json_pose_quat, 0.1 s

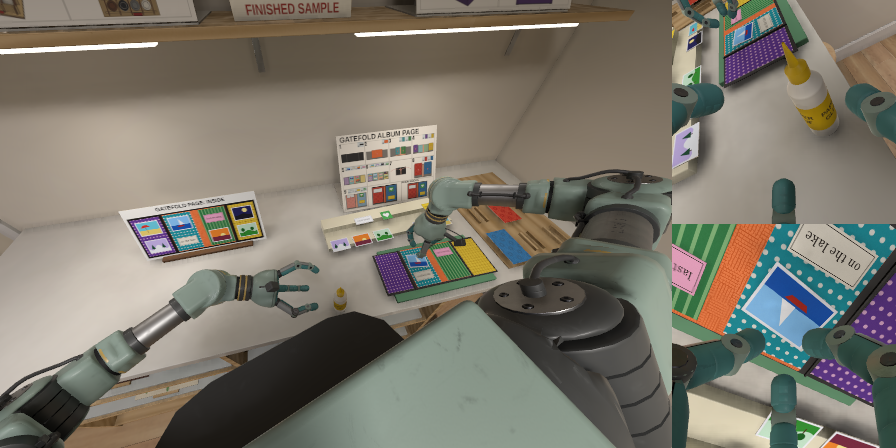R 336 -487 75, 0 0 -100, 27 96 0, 29, tips 0 -22 147, 19 11 147, -20 11 146. L 360 -106 119, -28 -88 -38, -96 28 7, 86, tips 0 51 146, 44 -25 147, -45 -26 147. Base. Head -29 49. Camera 94 -40 685, 58 -31 -75, -48 -88 0
{"right": {"position": [0.336, -0.487, 0.075], "rotation": [0.002, -0.135, -0.991, 0.000], "gripper": 0.029, "thumb": [0.000, -0.022, 0.147], "index": [0.019, 0.011, 0.147], "middle": [-0.020, 0.011, 0.146]}, "left": {"position": [0.360, -0.106, 0.119], "rotation": [0.461, 0.514, -0.653, 0.312], "gripper": 0.086, "thumb": [0.000, 0.051, 0.146], "index": [0.044, -0.025, 0.147], "middle": [-0.045, -0.026, 0.147]}, "base": [0.000, 0.000, 0.000], "head": [-0.498, 0.850]}

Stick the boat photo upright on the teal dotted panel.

{"right": {"position": [0.337, -0.488, 0.075], "rotation": [0.001, -0.186, -0.982, 0.000], "gripper": 0.039, "thumb": [0.000, -0.030, 0.147], "index": [0.027, 0.015, 0.147], "middle": [-0.026, 0.015, 0.146]}, "left": {"position": [0.359, -0.106, 0.119], "middle": [-0.045, -0.026, 0.146]}}
